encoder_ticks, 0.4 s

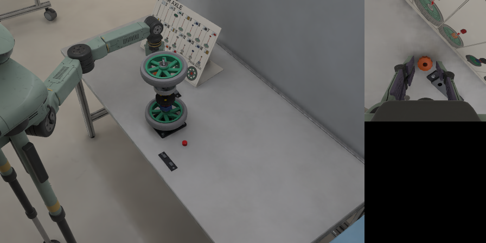R joints -27 86 87 46 95 89 130, 913 49 29, 0 0 -100, 51 -86 0, 51. Torso joints 607. Base. Camera -209 -959 1334, 53 40 -75, 60 -80 0
1737,3025,3036,2577,3128,3066,3531,51,607,0,0,2048

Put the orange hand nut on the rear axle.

1734,3018,3039,2581,3132,3058,3529,51,607,0,0,2048
